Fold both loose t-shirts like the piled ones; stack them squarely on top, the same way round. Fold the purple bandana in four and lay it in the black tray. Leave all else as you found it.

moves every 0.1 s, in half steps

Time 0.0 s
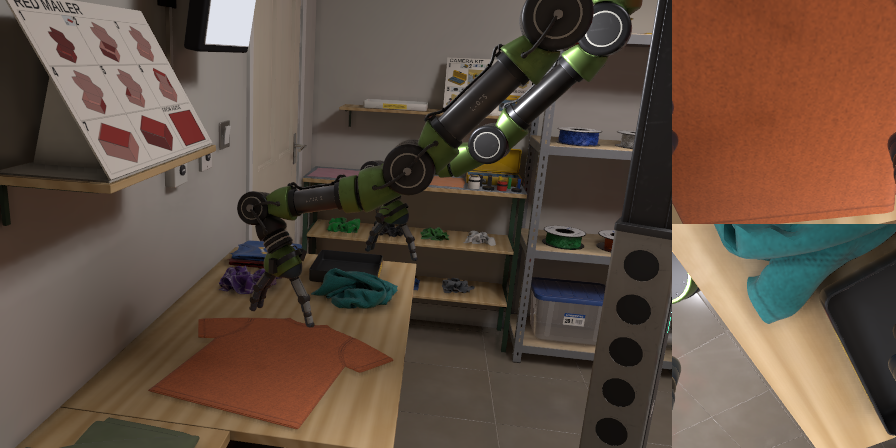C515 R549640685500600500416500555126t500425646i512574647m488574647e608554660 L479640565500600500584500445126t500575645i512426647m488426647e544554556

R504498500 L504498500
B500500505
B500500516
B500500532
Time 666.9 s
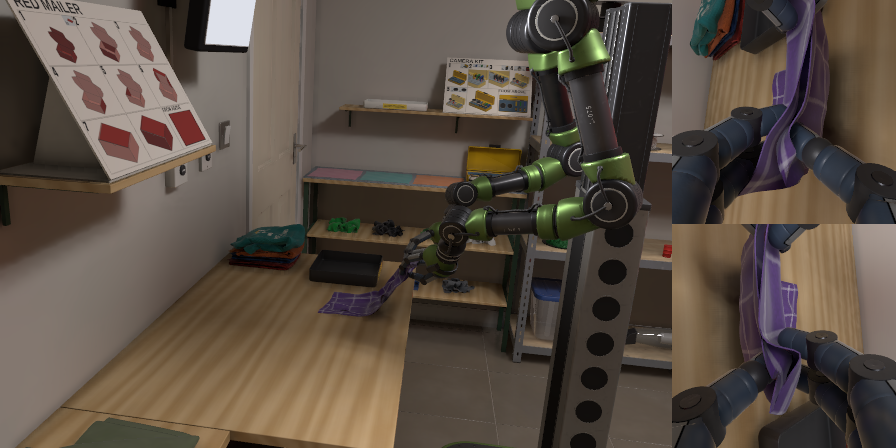C515 R559635657420552469443418509000t500495647i512505648m488505647e674566694 L555636635441548564557582491000t500506646i512496647m488496648e647567557

R480442503 L480442503
R478442503 L478442503
R478442503 L478442503
R478442505 L478442503
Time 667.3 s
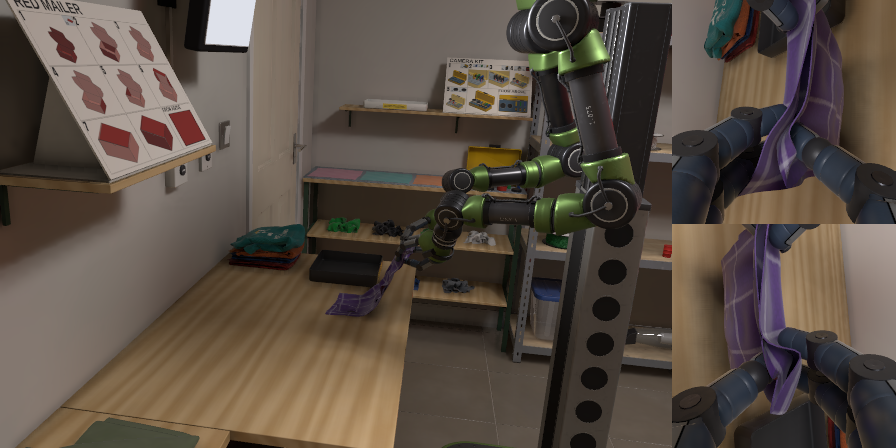C515 R556626658420552469443418509000t500495647i512505648m488505647e674566693 L552627635441548564557582491000t500506646i512496647m488496648e647568558

R478442505 L476442503
R476442505 L476442503
R476442503500500502500 L474442503
R476442503 L476442503
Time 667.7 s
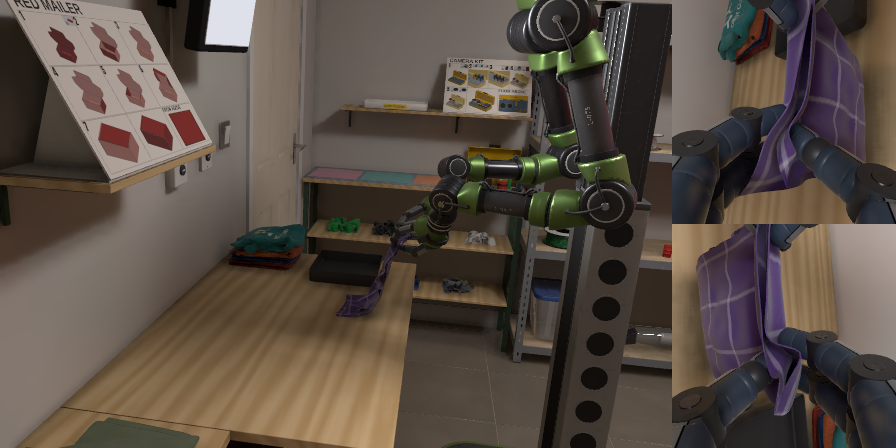C515 R552617659420552469443418509000t500495647i512505648m488505647e672567691 L548618636441548564557582491000t500506646i512496647m488496648e646568560

R476444503 L476442503
R476442503 L478442503
R478442503 L478442503
R478442503 L478442503
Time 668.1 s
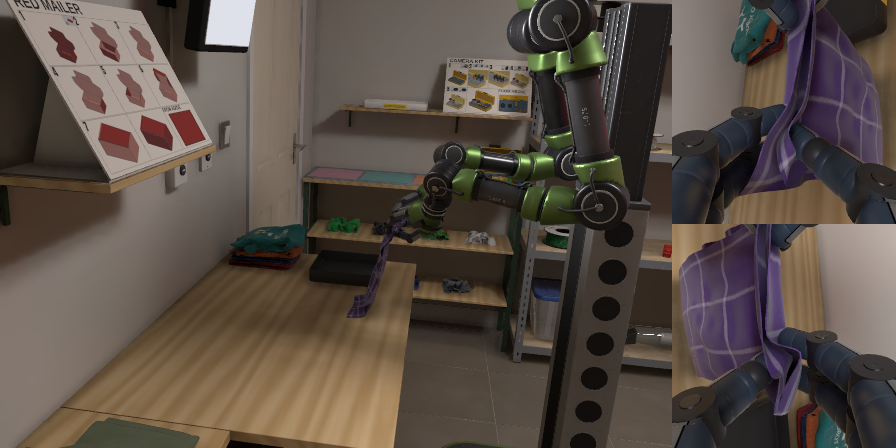C515 R549608659420551469444418509000t500495647i512505648m488505647e669568690 L544609636441548564557582491000t500506646i512496647m488496648e644570562

R480442503 L478442503
R480440503 L480442503
R482440504 L480440503
R482440504 L482442504
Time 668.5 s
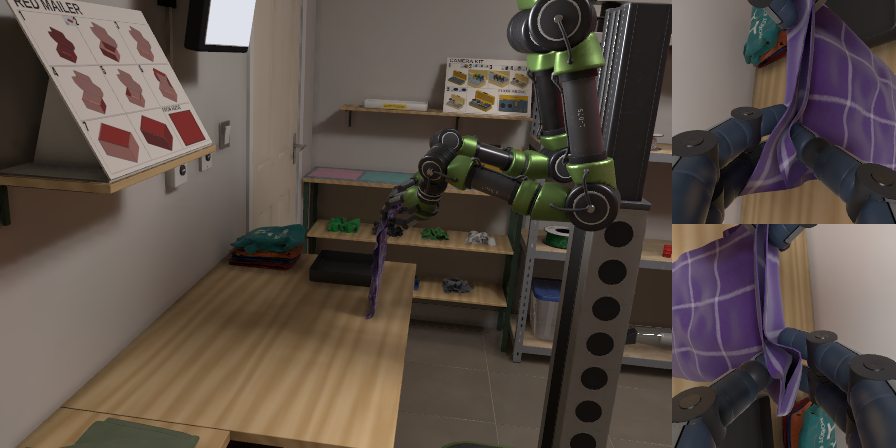C515 R545599660420551469444418509000t500495647i512505648m488505647e665570689 L541600637441548564557582491000t500506646i512496647m488496648e640571565

R482442504 L482440504
R484446504 L484446502
R486450502 L484450502
R490460502 L488460502
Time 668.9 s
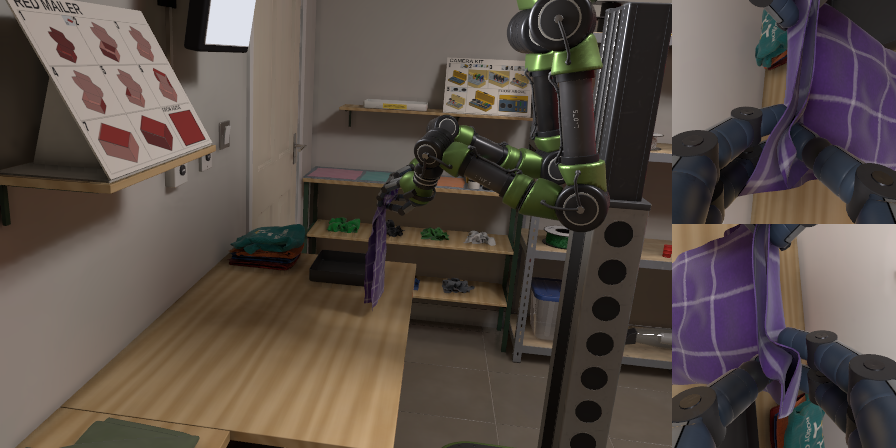C515 R543591660420551469444418509000t500495647i512505648m488505647e660571688 L538591637441548564557582491000t500506646i512496647m488496648e636572567

R492468502 L492468502
hold
hold
hold
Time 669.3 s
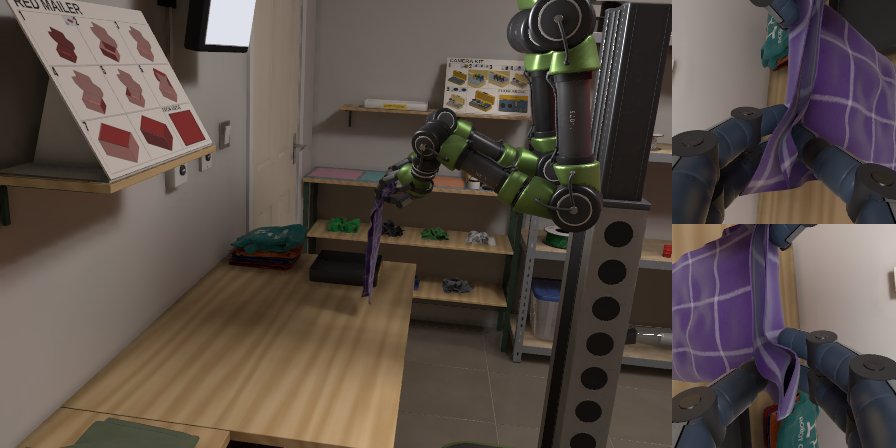C515 R541587661420551469444418509000t500495647i512505648m488505647e657572687 L536587638441548564557582491000t500506646i512496647m488496648e634573568

hold
hold
hold
hold
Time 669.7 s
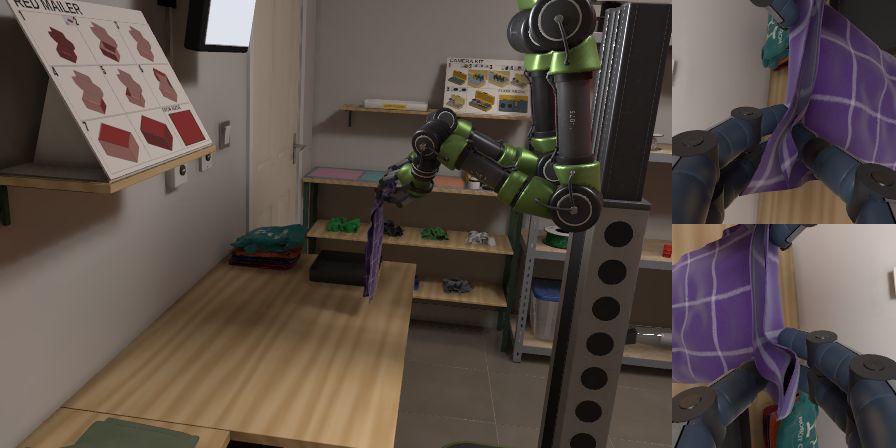C515 R541587661420551469444418509000t500495647i512505648m488505647e657572687 L537587638441548564557582491000t500506646i512496647m488496648e634573568

hold
hold
hold
hold
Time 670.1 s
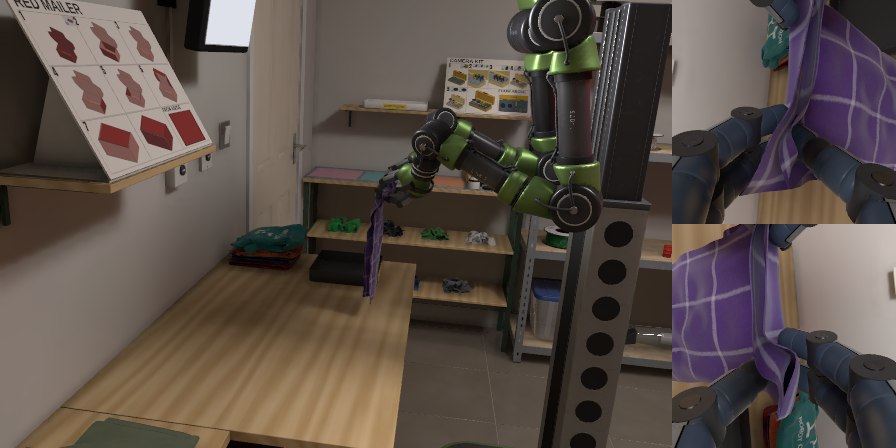C515 R541587661420551469444418509000t500495647i512505648m488505647e657572687 L536587638441548564557582491000t500506646i512496647m488496648e634573568

hold
hold
hold
hold
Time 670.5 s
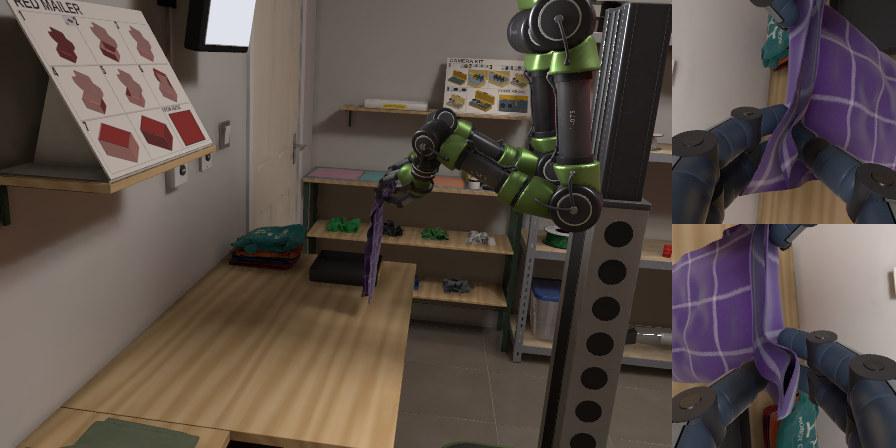C515 R541587661420551469444418509000t500495647i512505648m488505647e657572687 L537587638441548564557582491000t500506646i512496647m488496648e634573568

hold
hold
hold
hold
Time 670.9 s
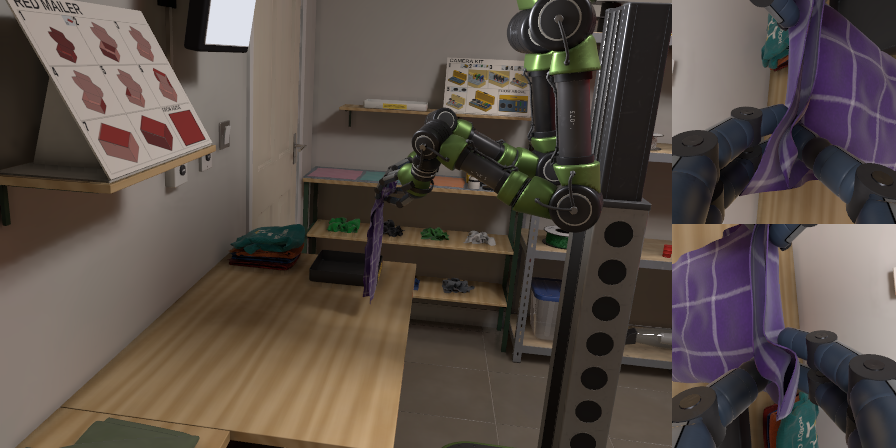C515 R541587661420551469444418509000t500495647i512505648m488505647e657572687 L537587638441548564557582491000t500506646i512496647m488496648e634573568

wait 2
B500497500
B500488500
B500476500
B499464500
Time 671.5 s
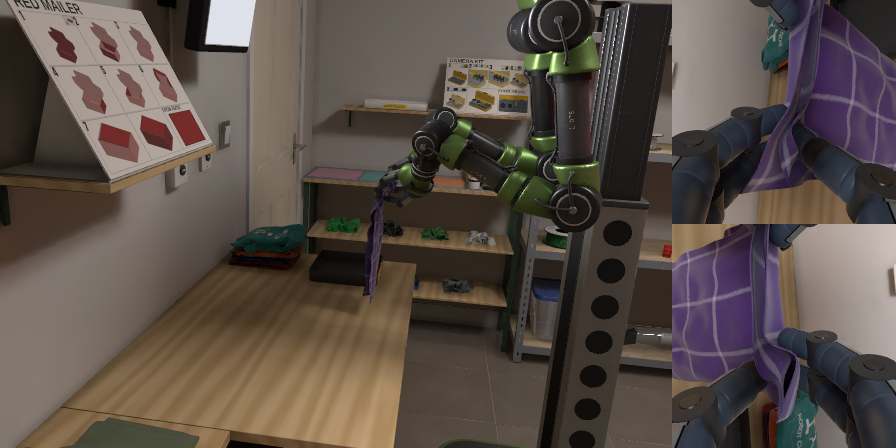C515 R542587664420552470444418509000t500495647i512505648m488505647e658572692 L537587641441548565557582492000t500506646i512496647m488496648e634573573

B499453500
B499445500
R504498506 B499441501
B499440501
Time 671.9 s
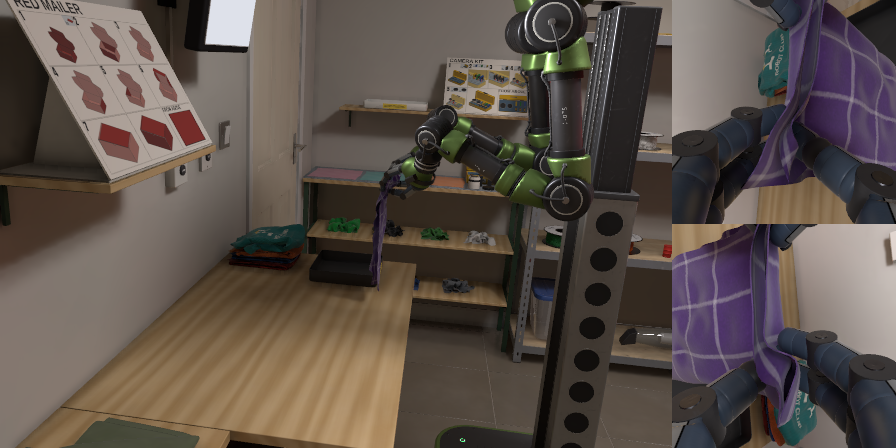C515 R546587688420551469444418509000t500495647i512505648m488505647e662572714 L542587665441548564557582491000t500506646i512496647m488496648e639573595

B499442500
B499447500
B499455500
B499464500
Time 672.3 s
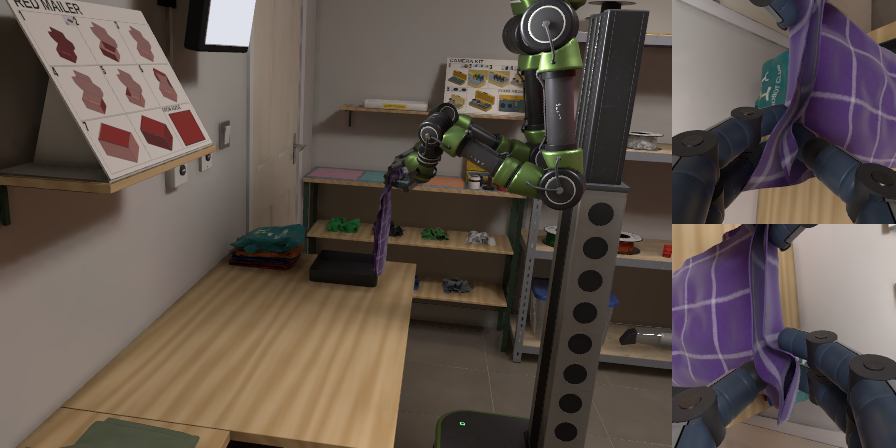C515 R551587711420551469444418509000t500495647i512505648m488505647e666572737 L546587688440548564557582491000t500506646i512496647m488496648e643573618

B499476500
B500489500
L500498490
hold
